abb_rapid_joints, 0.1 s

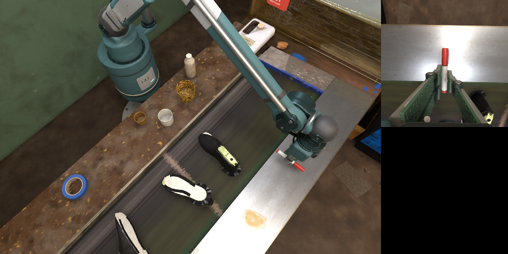R joints -5 49 126 0 91 5, 1008 84 83, -2 0 -100, 0 -100 0, 16. Torso joints 53. Camera 954 -373 1040, -34 27 -90, 73 68 -8
MoveAbsJ [-4.8,49.0,126.2,0.4,91.3,5.0], vmax, fine, tool0;
g_MoveTo 15.6;
Set_torso [53.0];

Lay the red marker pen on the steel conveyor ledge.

MoveAbsJ [-4.1,51.7,126.5,0.0,90.2,4.4], vmax, fine, tool0;
g_MoveTo 0.0;
